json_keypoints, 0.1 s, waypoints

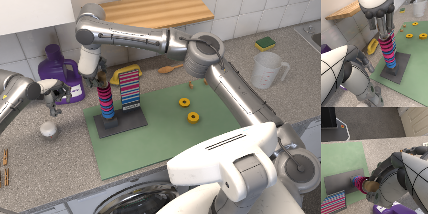R 690 84 301, 33 -32 -89, -54 71 -46, 25, tips 15 30 134, 26 70 135, 6 73 135, -11 44 64. L 653 236 245, -18 -19 -97, -72 69 0, 23, tips 15 -23 122, 17 -78 124, 7 -48 80, -11 -44 71. Camera -78 221 1054, 57 -28 -77, -41 -91 3
{"right": {"points": [650.4, 122.7, 407.4, 702.3, 68.1, 311.3, 677.9, 100.0, 290.6], "thumb": [15.2, 30.0, 133.6], "index": [25.7, 70.2, 134.7], "middle": [6.1, 72.6, 134.9], "ring": [-11.0, 44.0, 64.3]}, "left": {"points": [675.0, 258.7, 360.4, 637.8, 250.7, 244.6, 669.0, 221.0, 244.7], "thumb": [15.2, -23.5, 122.2], "index": [17.3, -78.1, 123.9], "middle": [6.6, -47.5, 79.7], "ring": [-10.8, -43.5, 71.0]}}

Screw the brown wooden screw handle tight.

{"right": {"points": [674.8, 136.6, 406.3, 694.1, 70.2, 307.1, 689.9, 96.8, 293.1], "thumb": [16.2, 50.0, 127.6], "index": [23.7, 62.2, 132.7], "middle": [6.1, 61.6, 130.9], "ring": [-11.0, 45.0, 61.3]}, "left": {"points": [674.8, 257.5, 360.8, 638.1, 250.0, 244.8, 669.0, 220.4, 244.8], "thumb": [15.0, -23.2, 122.2], "index": [17.3, -77.7, 123.9], "middle": [6.6, -47.6, 79.7], "ring": [-10.7, -43.5, 70.9]}}
